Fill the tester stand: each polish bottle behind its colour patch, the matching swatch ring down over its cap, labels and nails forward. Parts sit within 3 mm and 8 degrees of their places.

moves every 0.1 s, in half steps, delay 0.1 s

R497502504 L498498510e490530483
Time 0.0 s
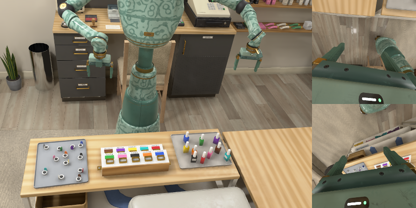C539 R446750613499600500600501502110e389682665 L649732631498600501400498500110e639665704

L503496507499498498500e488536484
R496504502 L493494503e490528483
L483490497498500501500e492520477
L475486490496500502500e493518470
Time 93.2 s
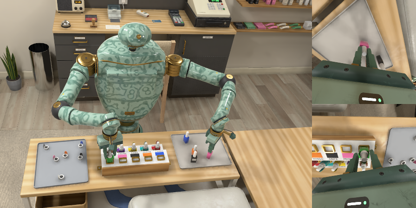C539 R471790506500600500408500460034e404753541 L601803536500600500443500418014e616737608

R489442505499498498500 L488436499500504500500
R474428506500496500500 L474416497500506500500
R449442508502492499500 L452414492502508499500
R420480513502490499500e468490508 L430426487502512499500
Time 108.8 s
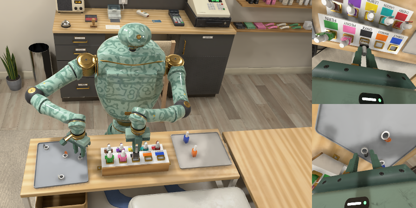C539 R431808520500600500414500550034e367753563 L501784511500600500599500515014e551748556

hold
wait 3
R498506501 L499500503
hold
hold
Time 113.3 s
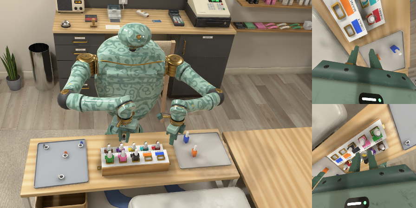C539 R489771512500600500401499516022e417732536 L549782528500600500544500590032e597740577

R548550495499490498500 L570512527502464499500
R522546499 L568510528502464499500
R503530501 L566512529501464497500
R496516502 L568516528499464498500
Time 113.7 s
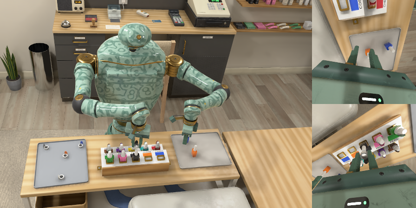C539 R502778511499600501400499509022e431738536 L565784533500600500518500598032e607741589

R495508503499500498500 L566524527500464500500
L555534523500464500500
L539542517500464500500
L520536510502468499500
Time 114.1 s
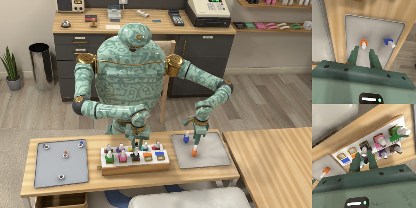C539 R502780511500600500400500509022e430739536 L579790538500600500490500600032e613742601

L504524505502474499500
L496512502499484498500
hold
hold
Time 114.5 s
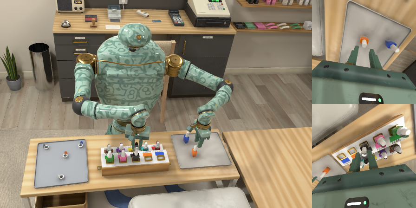C539 R502780511500600500400500509022e430739536 L582795539500600500472500596032e614744604

L496498502
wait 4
R497498504 L495498503
hold
hold
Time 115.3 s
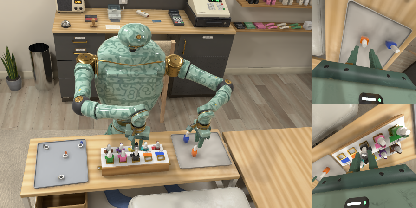C539 R502780511500600500400500509022e430739536 L582795539500600500471500596032e614743604

hold
R495506503500498500500 L486506498
R495512503500496500500 L479514497
R495520503 L483526497
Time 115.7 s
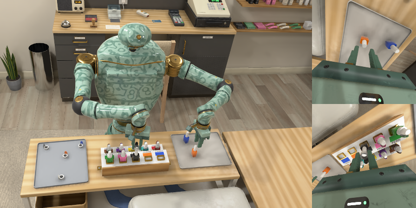C539 R502780511500600500400500508022e430739536 L582796539500600500471500596032e614744603

R496526502 L491534500
R496536502 L495530503
R497542504 L497518504
R495534504 L496508502
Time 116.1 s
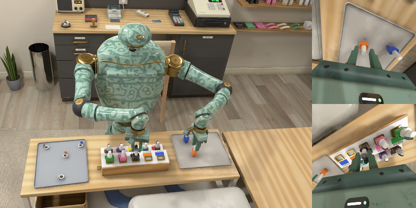C539 R502786511500600500400500507022e430743537 L580802538500600500471500596032e613747602

R495520503 L496502502
hold
hold
hold
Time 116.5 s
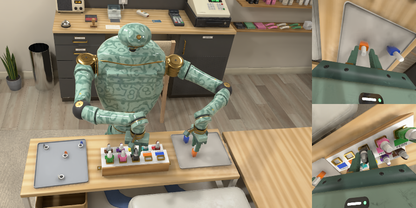C539 R502790511500600500400500507022e430747537 L580803538500600500471500596032e613747602

R497500504500500500512 L496498502500500500468
hold
hold
hold
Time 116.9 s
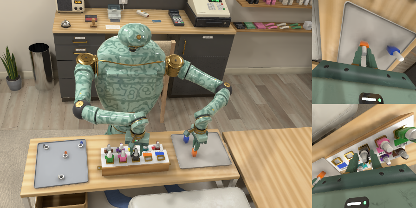C539 R502790511500600500400500507034e430747537 L580803538500600500471500596014e613747602

R495488503 L494488501500494500500
R495466503 L489466501500482500500
R488440503 L480446496500472500500
R477420507 L465440492500466500500
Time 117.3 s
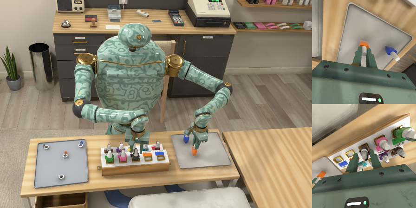C539 R502785511500600500400500507034e430744537 L579798538500600500463500593014e613746602

R451426509 L449444484501464502500
R419454511 L440452480501464502500
R398486513500502500500 L434462476502464499500
R391508513 L429470476502464499500
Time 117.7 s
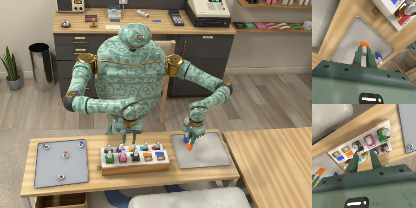C539 R490772512500600500400500507034e420734536 L569787534500600500440500580014e610740594

R392520515 L426476475500462500500
R394526514 L426480475498462501500
R392532515e443530520 L426482473498462501500
R392534515500502500500e443530524 L426484473500464500500
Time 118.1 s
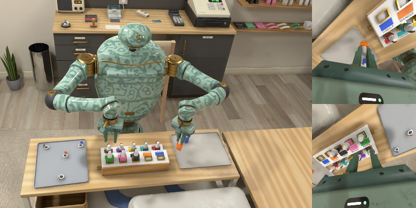C539 R468776515500600499400500508034e398737540 L554782529500600500420500560014e602734582

R394534514 L424488474500464500500
R394534514503502501500 L424488474498462501500
R394534514 L426486475498462501500
R394536514 L426486475498464501500
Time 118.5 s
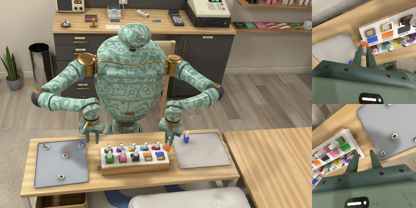C539 R446782518500600500400500509034e379743549 L539779522500600500406500535014e592729571

R398538513500502500500 L426488475498464501500
R400542513 L426494473500464500500
R405552514 L431506475500464500500
R410566511500502500500 L440522480498464501500e467522482
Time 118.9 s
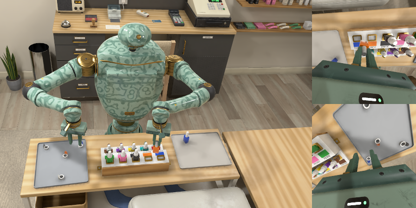C539 R425790520500600500400500510034e364746564 L524778517501600501400500509014e578724563

R429572509 L458530486498466501500
R453570509 L480528496498470501500
R474558506 L496520500498478501500
R488540503
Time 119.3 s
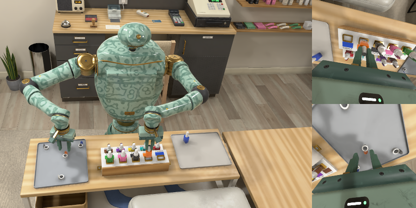C539 R412804522500600500401500511034e357749575 L517783514500600500401500484014e570726559

R495524503
hold
hold
hold
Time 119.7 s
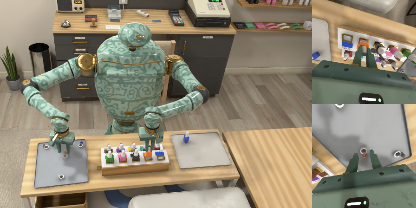C539 R411808522500600499401500510034e357751576 L517784514500600500402500482014e571727559

hold
hold
R496506502
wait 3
R496512502502506499500 L499504503500498500500
R497520499502508499500 L499508503500496500500
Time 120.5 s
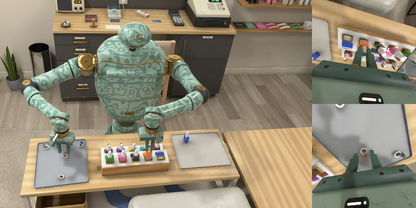C539 R411808522500600499401500511034e357751576 L517784514500600500402500482014e571727559

R497530499500506500500 L496514502
R496538502 L496516502
R497532504 L496516502
R497520504 L496514502
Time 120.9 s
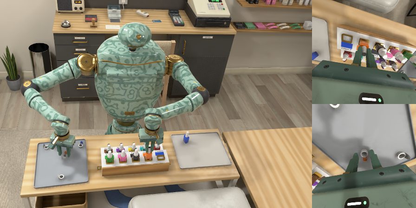C539 R411813521500600500401500515034e358753576 L517786514500600500402500481014e571728559

R496510502 L498512501
hold
L496502502
R496504502499500498466 L496502502500500500518
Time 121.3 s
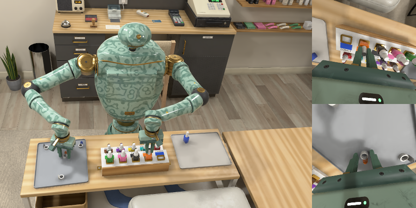C539 R412815521500600500401500515034e358754576 L517788514500600500402500481014e571730559

hold
hold
hold
R497500504 L496496502500502500500
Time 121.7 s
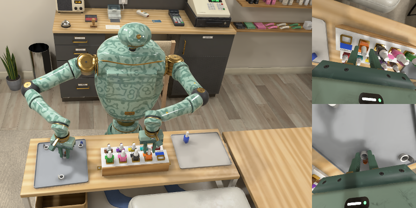C539 R412815521500600499401500515022e358754576 L517789514500600500402500481032e571730559

R499480503 L496476502500510500500
R504456503 L500454504500518500500
R521432501502498499500 L516440521500526500500
R542420500502496499500 L536442539500532500500
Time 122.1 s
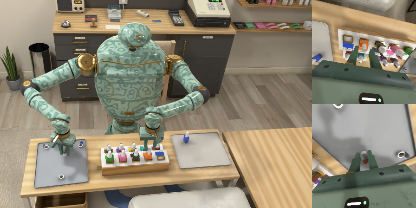C539 R413808521500600499401500515022e357752575 L518782515500600500400500490032e571727560

R563422497500496500500 L557466555500534500500
R576432498500494500500 L568492565502534499500
R584444496502494499500 L573510572502534499500
R590452495502492499500 L574514574502534499500
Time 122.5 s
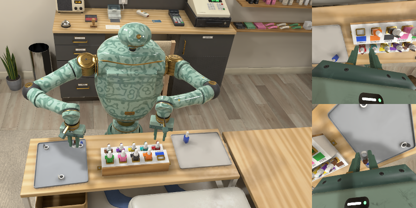C539 R428792520500600499401500510022e363748566 L531776526499600500401499515032e585724567

R595458495500492500500 L574514574501536497500
R597462494500492500500 L572514574501536497500
R597466494499492498500 L572516574502536499500
R599468494499490498500 L573516572502536499500e572538601
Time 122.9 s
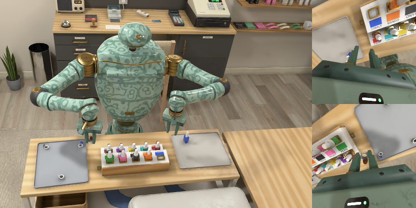C539 R449782518500600500400500505022e377744551 L547779541500600499409500540032e601727581

R599468495499490498500 L574516574502536499500
R601468495499490498500e629474446 L574520574502536499500
R599468495499490498500e633474458 L568530570502534499500
R597470494499490498500e631472468 L561540564501534497500
